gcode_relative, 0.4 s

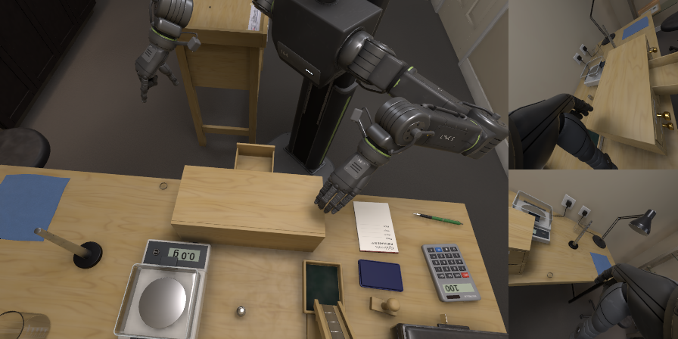R 566 -84 1123, 0 0 -100, 100 1 0, 57, tips 13 -8 104, 13 86 105, 5 37 62, -9 34 56, -18 33 50. L 410 393 1086, 0 0 -100, -100 0 0, 81, tips 13 10 103, 18 -89 104, 3 -90 105, -11 -90 102, -24 -88 86. Camera 738 478 1646, -34 -37 -86, -76 65 2

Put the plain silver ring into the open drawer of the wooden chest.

T1 G91 G1 X54.5 Y45.7 Z-43.1 A0.0 B-0.1 C6.0 S29.8
T1 M100 (thumb) 0.2 15.1 -13.2
T1 M100 (index) 0.2 -15.9 -12.3
T2 G91 G1 X0.3 Y0.2 Z-0.2
